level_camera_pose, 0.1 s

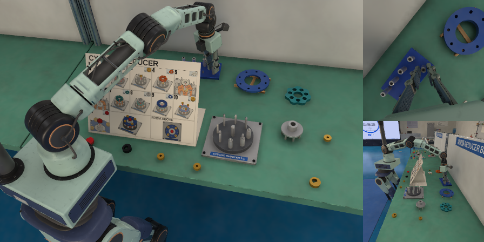R 54 973 1192, 12 99 10, 67 0 -74, 21. Base. Camera 1024, -6 74 67, 100 8 0
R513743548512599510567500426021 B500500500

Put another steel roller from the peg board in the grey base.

R513743548512599511567500426001
